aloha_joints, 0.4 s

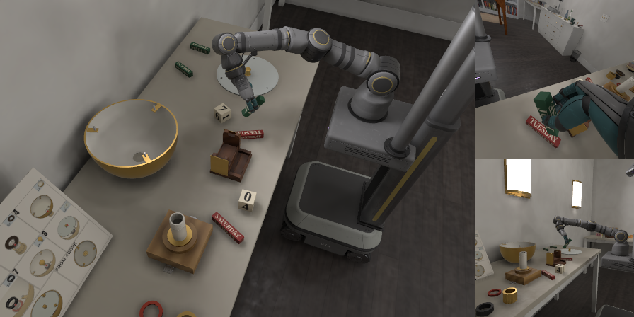R joints -2 71 78 40 -33 109 -64, 442 251 935, -27 -30 -92, -54 84 -11, 17, tips 13 25 104, 18 54 105, 3 54 105. Torso joints 467. Base. Camera 236 1097 1759, 17 -59 -79, -94 -34 5
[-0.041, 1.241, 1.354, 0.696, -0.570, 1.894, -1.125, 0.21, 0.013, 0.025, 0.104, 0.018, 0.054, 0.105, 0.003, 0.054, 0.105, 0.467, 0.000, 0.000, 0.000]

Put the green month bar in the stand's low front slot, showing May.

[-0.112, 1.196, 1.389, 0.737, -0.664, 1.853, -1.360, 0.03, 0.014, 0.038, 0.100, 0.018, 0.047, 0.102, 0.004, 0.049, 0.103, 0.467, 0.000, 0.000, 0.000]
